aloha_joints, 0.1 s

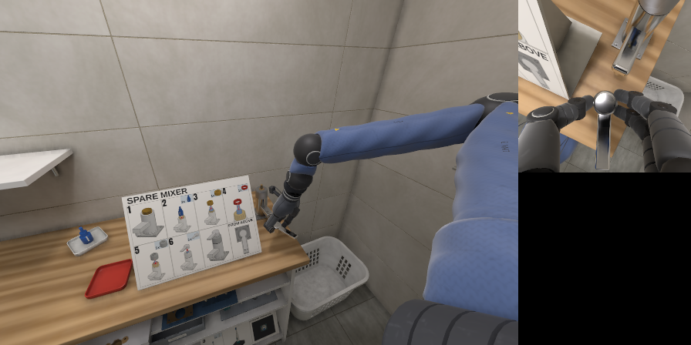R joints 134 69 -135 138 -67 -6 -129, 578 -377 83, 29 6 -95, 22 -98 0, 31, tips 0 -29 175, 15 24 177, -15 25 178. Torso joints 572. Base. Camera 134 -52 615, 77 -43 -48, -49 -87 0
[2.339, 1.200, -2.350, 2.406, -1.168, -0.107, -2.246, 0.21, 0.000, -0.029, 0.175, 0.015, 0.024, 0.177, -0.015, 0.025, 0.178, 0.572, 0.000, 0.000, 0.000]

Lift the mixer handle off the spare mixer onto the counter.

[2.273, 1.210, -2.369, 2.401, -1.121, -0.171, -2.300, 0.11, 0.000, -0.004, 0.166, 0.015, 0.005, 0.170, -0.015, 0.005, 0.171, 0.571, 0.000, 0.000, 0.000]
